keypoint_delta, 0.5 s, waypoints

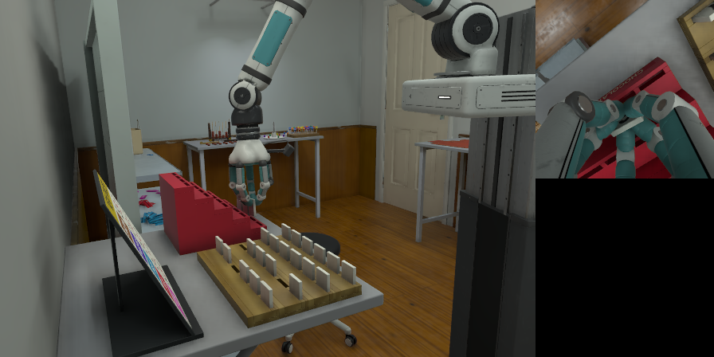R -47 262 953, 3 99 -11, -91 -2 -42, 12, tips 0 -13 145, 13 -6 146, 8 12 146, -8 12 146, -13 -7 146. Camera 324, -1 22 98, 100 3 0

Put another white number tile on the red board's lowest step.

R501506501489500496510500506t500501499i498503498m498496498r502495497l502503498
